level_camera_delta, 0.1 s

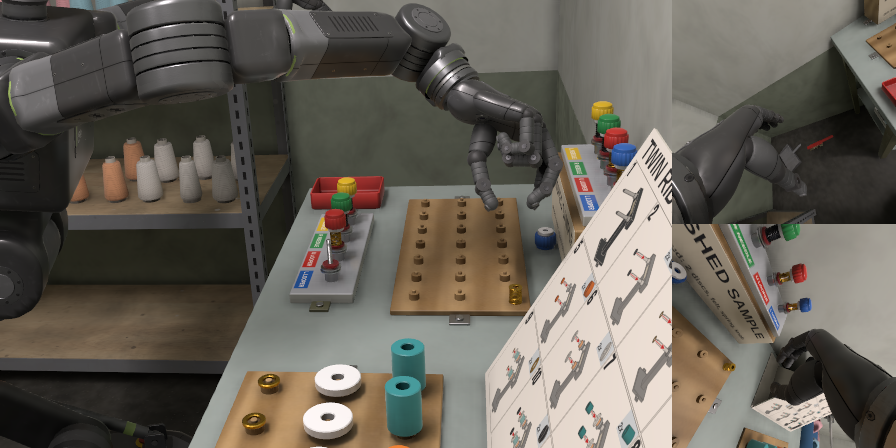R 176 368 920, -3 80 -60, 99 -7 -14, 31, tips 15 21 125, 24 67 125, 6 68 125, -10 40 66, -21 39 60. L -79 312 1563, 0 100 0, -99 0 -12, 96, tips 15 12 123, 21 -106 124, 4 -106 125, -13 -107 122, -28 -104 102. Base. Camera 508, -3 39 92, 100 7 0

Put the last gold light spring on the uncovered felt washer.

R500514500513499498496t500501500i500499500m500498500r500500499l500500500 L500500500 B500500500
